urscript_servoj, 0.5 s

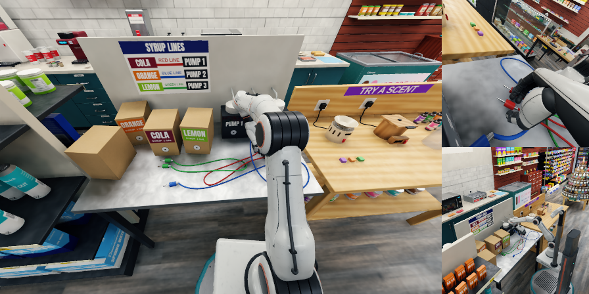R joints -8 37 76 -65 121 116, 619 -33 23, 8 -12 -99, -80 -60 1, 31, tips 21 40 176, 34 93 178, 9 92 178, -14 57 93, -30 55 85. Torso joints 403. Base. Camera 23 161 623, 71 4 -70, 6 -100 0
servoj([-0.1461, 0.6495, 1.3196, -1.1269, 2.1135, 2.0187])
rq_move(197)
set_thumb([0.021, 0.040, 0.176])
set_index([0.034, 0.093, 0.178])
set_middle([0.009, 0.092, 0.178])
set_ring([-0.014, 0.057, 0.093])
set_little([-0.030, 0.055, 0.085])
set_torso([0.403])
set_base([0.000, 0.000, 0.0000])

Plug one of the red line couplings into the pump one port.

servoj([-0.1452, 0.6518, 1.3248, -1.1171, 2.0979, 2.0276])
rq_move(214)
set_thumb([0.021, 0.045, 0.176])
set_index([0.034, 0.089, 0.178])
set_middle([0.009, 0.088, 0.178])
set_ring([-0.014, 0.058, 0.093])
set_little([-0.030, 0.055, 0.084])
set_base([0.000, 0.000, 0.0001])
